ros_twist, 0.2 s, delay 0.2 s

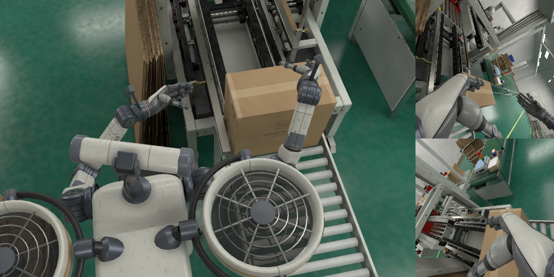R 424 -573 1266, 88 32 -34, 17 -90 -40, 96, tips 15 -12 123, 21 106 124, 4 106 125, -13 107 122, -28 104 102. L 408 -193 1202, -25 -97 3, -93 25 26, 96, tips 15 12 123, 21 -106 124, 4 -106 125, -13 -107 122, -28 -104 102. Camera -412 -123 2335, 49 -8 -87, -18 -98 -1

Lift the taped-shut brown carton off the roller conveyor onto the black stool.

right_twist: {linear: {x: 0.053, y: -0.284, z: 0.029}, angular: {x: -0.49, y: -0.63, z: -0.36}}
right_gripper: {position: 0.096}
right_thumb: {thumb_x: 0.000, thumb_y: 0.000, thumb_z: 0.000}
right_index: {index_x: 0.000, index_y: 0.000, index_z: 0.000}
right_middle: {middle_x: 0.000, middle_y: 0.000, middle_z: 0.000}
right_ring: {ring_x: 0.000, ring_y: 0.000, ring_z: 0.000}
right_little: {little_x: 0.000, little_y: 0.000, little_z: 0.000}
left_twist: {linear: {x: 0.017, y: -0.196, z: 0.134}, angular: {x: -0.03, y: 0.05, z: -0.17}}
left_gripper: {position: 0.096}
left_thumb: {thumb_x: 0.000, thumb_y: 0.000, thumb_z: 0.000}
left_index: {index_x: 0.000, index_y: 0.000, index_z: 0.000}
left_middle: {middle_x: 0.000, middle_y: 0.000, middle_z: 0.000}
left_ring: {ring_x: 0.000, ring_y: 0.000, ring_z: 0.000}
left_little: {little_x: 0.000, little_y: 0.000, little_z: 0.000}
